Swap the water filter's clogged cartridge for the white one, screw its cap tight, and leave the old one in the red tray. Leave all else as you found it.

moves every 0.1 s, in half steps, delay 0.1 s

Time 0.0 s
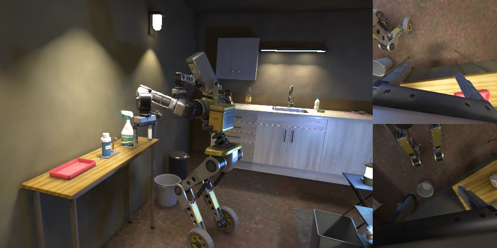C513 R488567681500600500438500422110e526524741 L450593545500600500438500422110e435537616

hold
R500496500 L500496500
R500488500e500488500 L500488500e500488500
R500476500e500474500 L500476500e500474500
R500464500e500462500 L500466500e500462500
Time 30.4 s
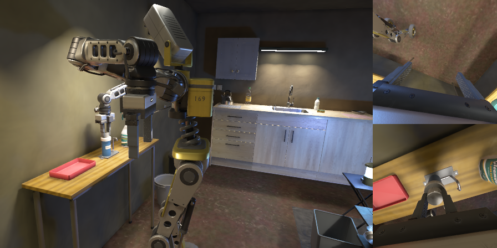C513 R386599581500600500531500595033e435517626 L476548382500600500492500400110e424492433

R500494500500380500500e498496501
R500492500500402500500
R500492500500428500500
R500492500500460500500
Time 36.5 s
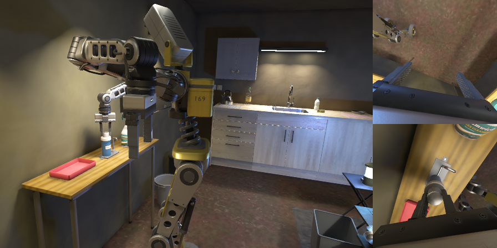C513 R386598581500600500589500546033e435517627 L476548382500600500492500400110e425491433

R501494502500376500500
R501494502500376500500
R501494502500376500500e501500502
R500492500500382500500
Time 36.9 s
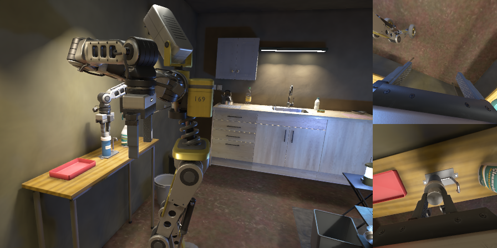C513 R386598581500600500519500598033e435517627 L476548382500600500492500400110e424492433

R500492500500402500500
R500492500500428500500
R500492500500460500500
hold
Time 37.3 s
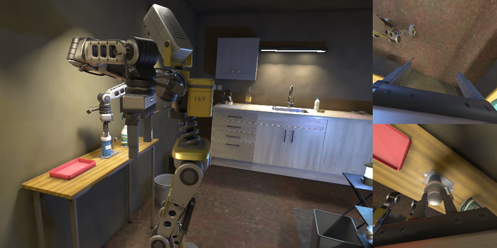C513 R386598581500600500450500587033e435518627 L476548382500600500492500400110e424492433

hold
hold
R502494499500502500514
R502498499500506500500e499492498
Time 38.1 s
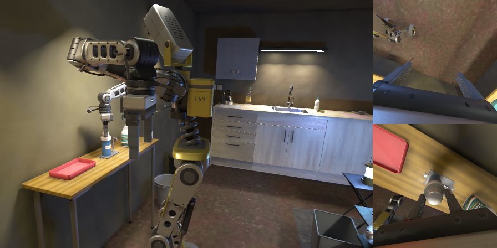C513 R386598581500600500469500595047e435517627 L476548382500600500492500400110e424492433

R502500499500620500500
R499500498500622500500
R500502500499624498500e500494497
R501502502500624500500
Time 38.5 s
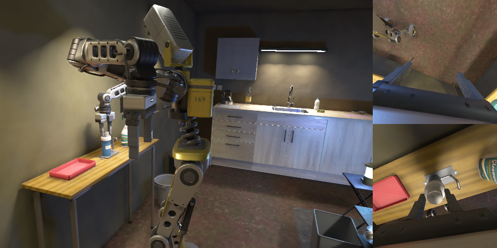C513 R386598581500600500552500585047e435517627 L476548382500600500492500400110e424493433

R500500500500622500500
R502500499500622500500
R500500500500624500500e499496498 Le501500502
R500500500500622500500
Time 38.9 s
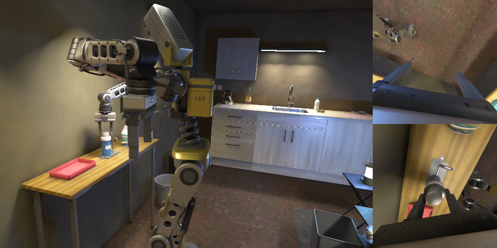C513 R387598581500600500599500512047e435517627 L476548382500600500492500400110e424492433

R500498500500622500500
R500498500500622500500e497498497
R500500500499624498500
R500500500500624500500e497496497
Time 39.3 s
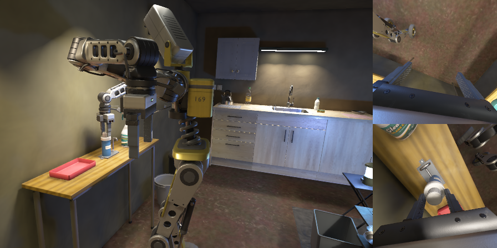C513 R387598581500600500572500430047e435516626 L476548382500600500492500400110e424492433

R501502502500622500500
R500500500500622500500e499494498 Le500502500
R500500500500622500500
R497498500500622500500
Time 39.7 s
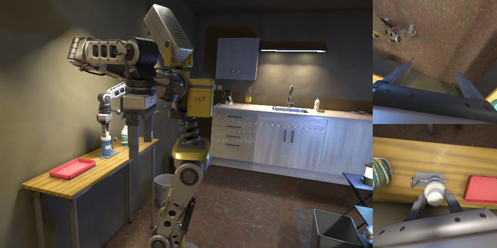C513 R387598581500600500490500401047e435515626 L476548382500600500492500400110e424492433

R500500500500622500500e499498498
R501500502500624500500
R500500500498624501500e497494497
R500502500500618500500
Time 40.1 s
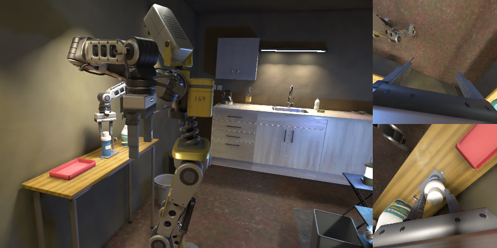C513 R386598581500600500416500446047e435515626 L476548382500600500492500400110e424492433

R500500500500598500500
R500498500500572500460
R500500500500540500460
R500500500500510500465
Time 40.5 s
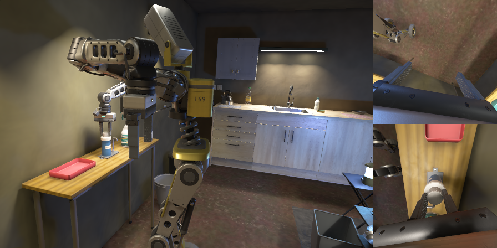C513 R386598581500600500400500507034e435515626 L476548382500600500492500400110e424492433

R502500499500478500500e497496497
R502500499500448500500
R502500499500416500500
R502500499500390500500e499502498
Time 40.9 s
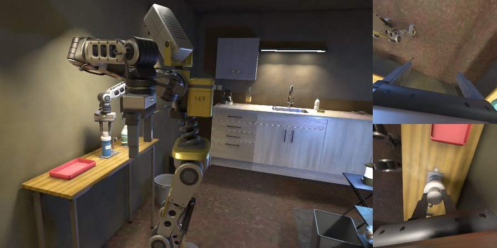C513 R386598581500600500401500484034e435514626 L476548382500600500492500400110e424492433

R502500499500378500500
R502500499500376500500
R503500500500376500500e501502502
R503500500500376500500
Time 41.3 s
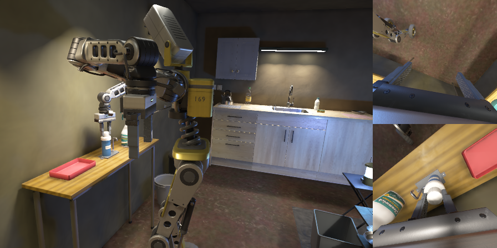C513 R386598581500600500449500414034e435515626 L476548382500600500492500400110e424492433

R503500500500376500500
R503500500500376500500e500500500
R503500500500376500500
R503500500500378500500
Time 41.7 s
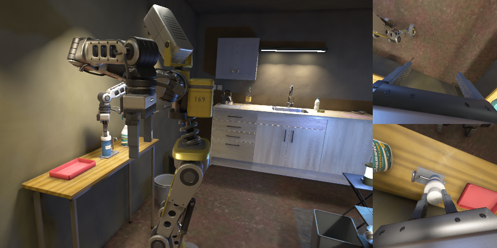C513 R386598581500600500536500407034e435515626 L476548382500600500492500400110e424492433

R503500500500378500500e500502500
R501500502502376499500
R501498502502376499500
R501498502502378499500e499502498
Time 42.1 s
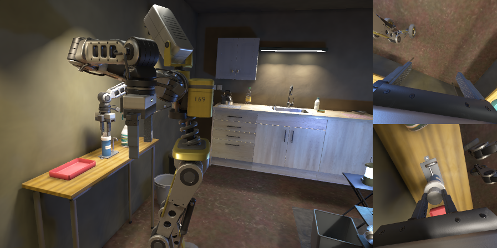C513 R386598581500600500595500470034e435516627 L476548382500600500492500400110e424492433

R501498502500378500500
R501498502500376500500e499498498
R501498502500376500500
R500498500500378500500
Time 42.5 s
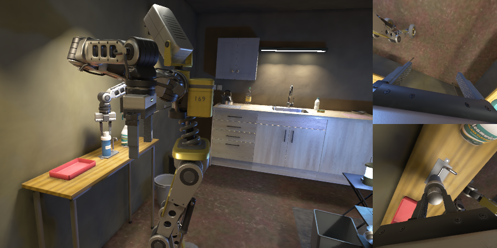C513 R386597581500600500583500556034e435516627 L476548382500600500492500400110e424492433

R500498500500378500500e500498500 Le501500502
R500496500501376502500
R500496500501376502500
R500496500500382500500e499500498
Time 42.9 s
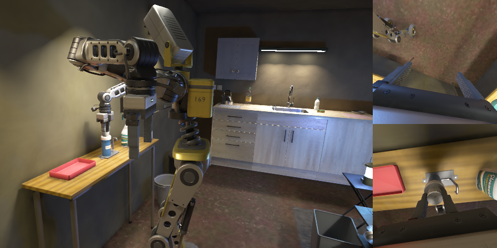C513 R387597581500600500508500600034e436516627 L476548382500600500492500400110e425492433

R498498501500402500500
R500498500500428500500
R500500500500462500500
R500500500500486500500
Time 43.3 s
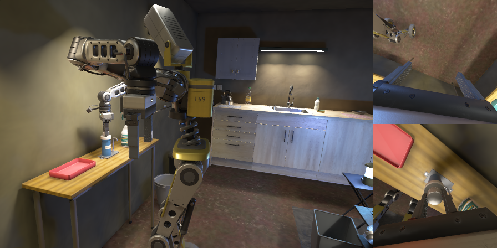C513 R387596581500600500447500585034e436517627 L476548382500600500492500400110e425492433

hold
hold
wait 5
R500490500
R500474500
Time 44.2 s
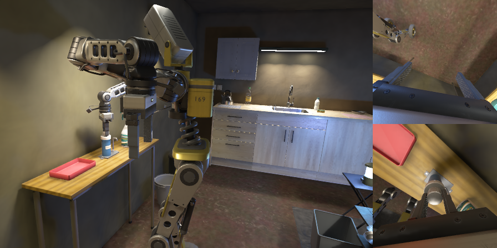C513 R386597581500600500445500583034e436517627 L476548382500600500492500400110e425492433

R502452499500502500500e503474503
R503442492500506500500e505466503 Le499506498
R510456475500520500500
R523482456499536498500
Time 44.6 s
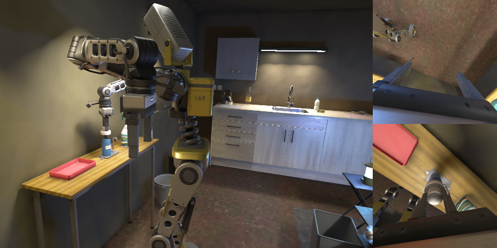C513 R387588580500600500446500584034e437512628 L476548382500600500492500400110e424491433

R532508436500552500500
R537536423500562500500
R539558422500562500500e468518456
R534572432500556500500
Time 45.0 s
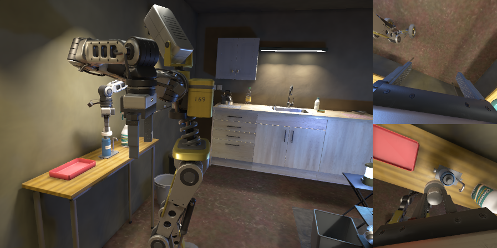C513 R393589568500600500479500598034e433512623 L476548382500600500492500400110e424492433

R527582448499544498500
R518590463497532500500
R512592480498518501500
R505590490500508500500
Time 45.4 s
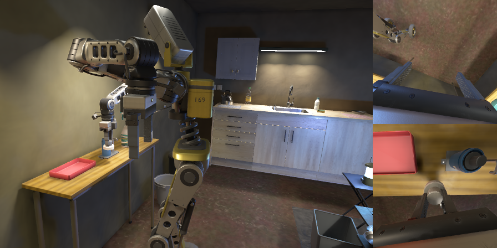C513 R399606556501600500511500599034e428521615 L476548382500600500492500400110e424493433

R500576497e496538480
R500558500
R498536501
R500524500
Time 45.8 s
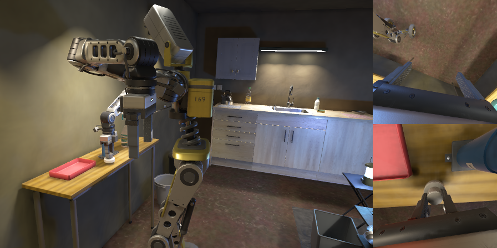C513 R399622555501600500515500599034e426530610 L476548382500600500492500400110e424492433

R500510500
hold
hold
R500504500500500503513
R500500500500500503517
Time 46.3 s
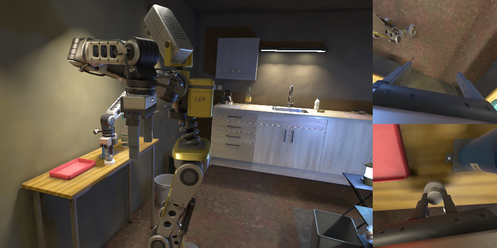C513 R399624555501600500515500599034e426531609 L476548382500600500492500400110e424492433

hold
hold
hold
hold
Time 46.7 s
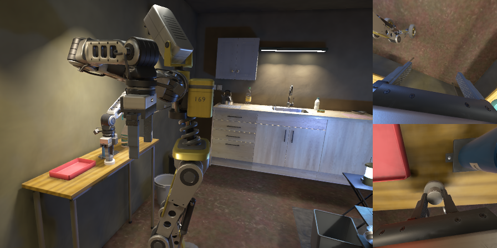C513 R399624555500600500515500599048e426531609 L476548382500600500492500400110e424492433

hold
R500498500
R500488500
R500476500
R500456503500502500500
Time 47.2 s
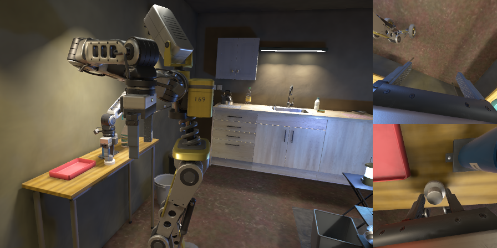C513 R399623555500600500515500599051e426531610 L476548382500600500492500400110e424492433

R497438505499506498497
R490420519500514500500
R483414536500526500495e514450535
R473420555500542500500e522450544
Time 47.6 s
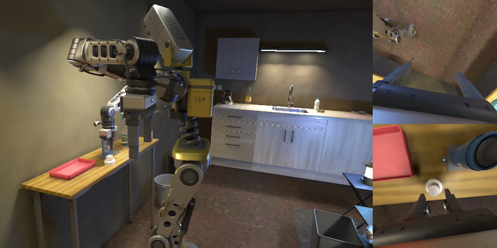C513 R398611557500600500520500598048e428524614 L476548382500600500492500400110e424492433

R466432568499554498496e528462545
R465444572500556497500e528474542
R465454570502554499500e523476530
R471470559500546500500
